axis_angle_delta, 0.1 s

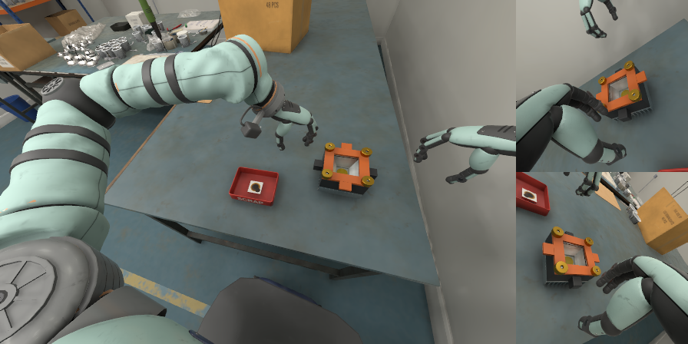R 503 -185 165, 0 0 -100, 66 75 1, 45, tips 12 11 104, 18 68 105, 3 68 105. L 491 84 165, 0 -1 -100, -54 84 -1, 45, tips 13 -11 104, 18 -68 105, 3 -68 105. Base. Camera 214 32 465, 49 29 -82, 36 -92 -11

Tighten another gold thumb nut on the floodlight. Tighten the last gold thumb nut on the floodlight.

right position: -1.2 -1.2 0.6; rotation: -0.10 0.32 0.94 1.6; gripper: 4.5; thumb: 0.0 0.0 0.0; index: 0.0 0.0 0.0; middle: 0.0 0.0 0.0
left position: 0.0 1.5 0.8; rotation: 0.08 0.03 1.00 6.6; gripper: 4.5; thumb: 0.0 0.0 0.0; index: 0.1 0.0 0.0; middle: 0.0 0.0 0.0
base: 0.0 0.0 0.0
